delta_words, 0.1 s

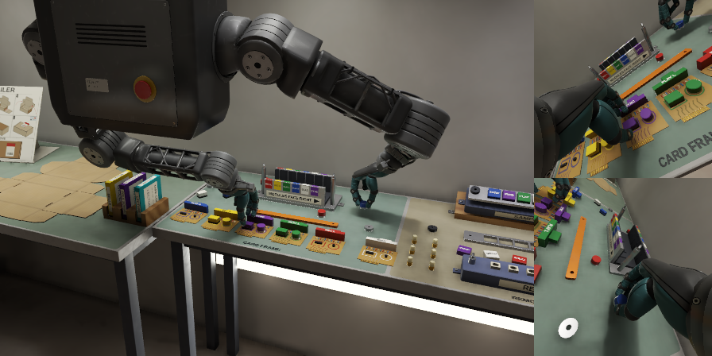R 286 603 1283, 1 100 0, -65 1 76, 16, tips 15 29 124, 25 58 125, 6 61 125, -10 43 56. L -55 610 1201, 4 100 9, -38 10 -92, 35, tips 15 -24 124, 24 -73 125, 6 -74 125, -10 -40 61. Base. Camera 650, 0 38 93, 100 0 0

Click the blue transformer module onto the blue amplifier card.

R left 52 up 8 near 23 tipleft 1 close 15t502518494i498490496m499491496r500499501 L left 21 up 19 away 16 tipaway 0 close 1t500501500i500502500m500503500r500500504 B500500500
